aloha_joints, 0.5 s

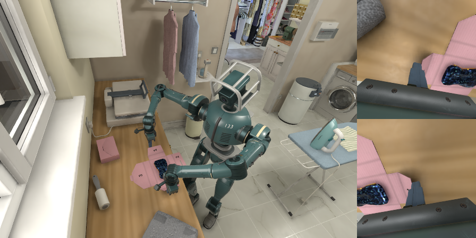R joints 98 89 -112 123 -94 73 -122, 340 -366 947, 5 10 -99, -41 -90 -11, 0. L joints 101 4 -120 73 -63 61 -145, 495 -27 948, -4 -11 -99, -41 -90 12, 0. Torso joints 444. Base. Camera 928 350 1920, -61 -50 -62, -67 74 7
[1.769, 0.065, -2.102, 1.282, -1.107, 1.067, -2.529, 0.00, 1.712, 1.546, -1.950, 2.142, -1.640, 1.269, -2.122, 0.00, 0.444, 0.000, 0.000, 0.000]

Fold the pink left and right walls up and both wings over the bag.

[1.768, 0.088, -2.091, 1.290, -1.100, 1.065, -2.546, 0.00, 1.720, 1.568, -1.936, 2.147, -1.613, 1.261, -2.150, 0.00, 0.444, 0.000, 0.000, 0.000]
